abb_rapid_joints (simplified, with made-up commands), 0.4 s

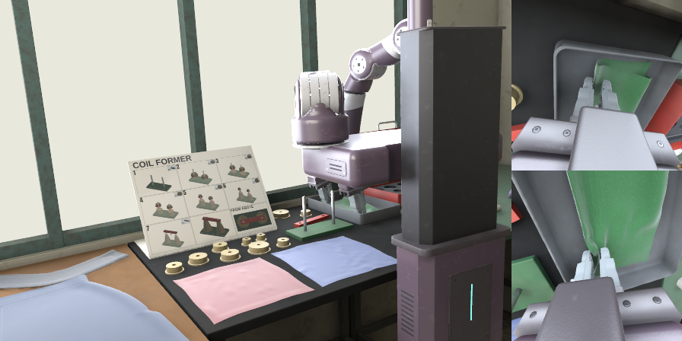R joints -16 30 69 69 -39 18 49, 373 -146 29, 1 -20 -98, 8 -98 20, 14. L joints -29 84 9 39 19 37 20, 550 -136 29, 8 -27 -96, 8 -96 28, 14. Torso joints 785. Base. Camera -838 746 460, 90 -39 -18, -41 -91 -7
T_ROB_R: MoveAbsJ [-16.1,30.2,68.8,69.1,-38.9,18.4,49.3], v10, fine, tool0;
T_ROB_R: g_MoveTo 14.1;
T_ROB_L: MoveAbsJ [-29.2,84.1,9.4,38.5,19.2,37.4,20.3], v10, fine, tool0;
T_ROB_L: g_MoveTo 14.3;
Set_torso [784.8];
Set_base [0.0,0.0,0.0];

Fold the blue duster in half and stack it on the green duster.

T_ROB_R: MoveAbsJ [-16.5,30.0,68.5,69.5,-38.4,18.7,49.2], v10, fine, tool0;
T_ROB_R: g_MoveTo 26.1;
T_ROB_L: MoveAbsJ [-29.0,82.9,10.1,39.6,19.5,36.9,19.7], v20, fine, tool0;
T_ROB_L: g_MoveTo 26.3;
Set_base [0.1,0.0,0.0];
